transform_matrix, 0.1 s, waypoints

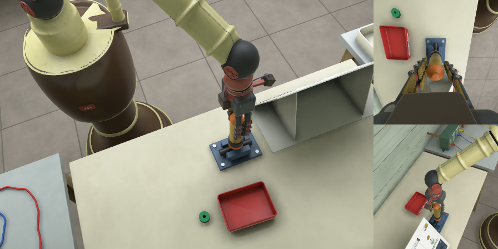R 490 505 178, 0 0 -100, -98 -22 0, 48. Camera 932 381 995, -50 -2 -87, 16 98 -11
matrix: 0.216 -0.976 0.002 0.490 -0.976 -0.216 -0.004 0.505 0.004 -0.001 -1.000 0.178; gripper: 0.048

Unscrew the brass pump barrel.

matrix: -0.303 -0.953 0.000 0.490 -0.953 0.303 -0.001 0.504 0.001 -0.001 -1.000 0.178; gripper: 0.029
